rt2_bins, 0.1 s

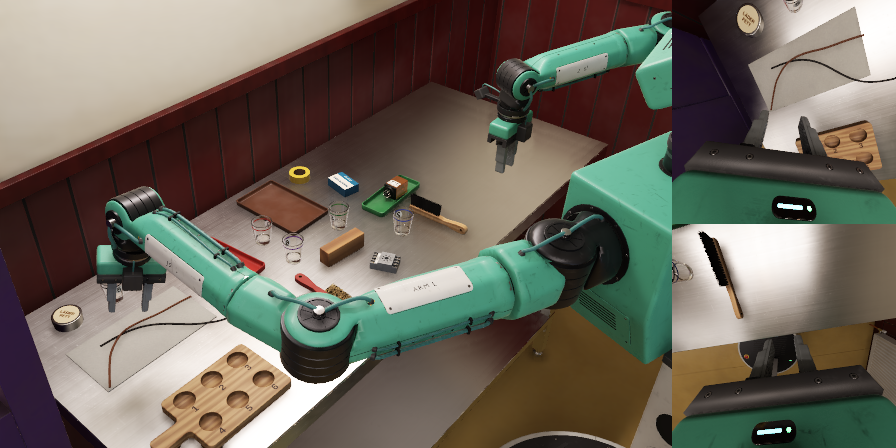R 503 -72 152, 0 0 -100, 29 -96 0, 30. L 509 810 159, 16 18 -97, -29 -93 -22, 45. Base. Camera -481 1002 1038, 68 -43 -60, -53 -85 0

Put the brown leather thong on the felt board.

1 128 128 128 128 128 128 186 128 128 128 128 128 128 152 128 128 128
